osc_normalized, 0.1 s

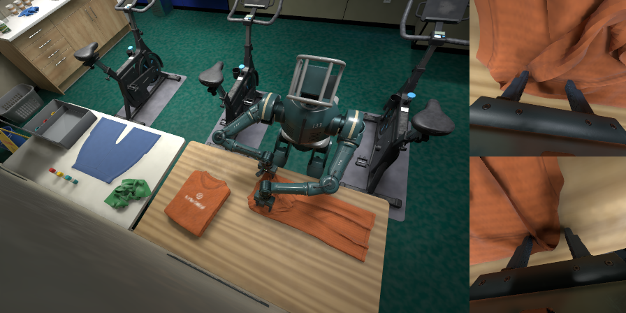R 279 -136 818, 0 0 -100, -10 -100 0, 61. L 486 -86 819, 17 -1 -99, 8 100 1, 69. Base. Camera 869 80 2079, -43 -32 -85, -41 90 -13

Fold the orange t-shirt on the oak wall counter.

[0.000, 0.000, 0.000, 0.000, 0.000, 0.000, -0.10, 0.000, 0.000, 0.000, 0.000, 0.000, 0.000, -0.26, 0.000, 0.000, 0.000]
